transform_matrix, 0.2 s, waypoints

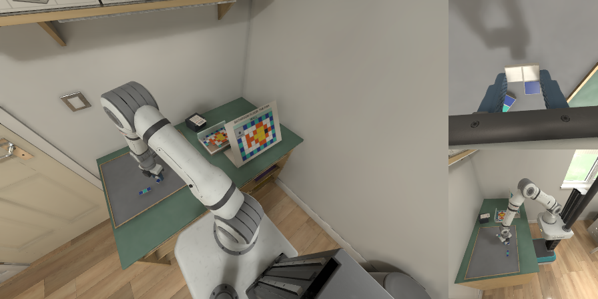R 542 173 65, -1 1 -100, -83 -55 0, 43. Base. Head -36 51. Camera -14 106 827, 51 -37 -78, -58 -81 0
matrix: 0.552 -0.834 -0.010 0.542 -0.834 -0.552 0.006 0.173 -0.010 0.005 -1.000 0.065; gripper: 0.043
base: 0.000 0.000 0.000
head: -0.621 0.890

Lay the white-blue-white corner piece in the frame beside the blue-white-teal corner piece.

matrix: 0.449 -0.893 -0.001 0.554 -0.893 -0.449 0.001 0.100 -0.001 0.000 -1.000 0.066; gripper: 0.040
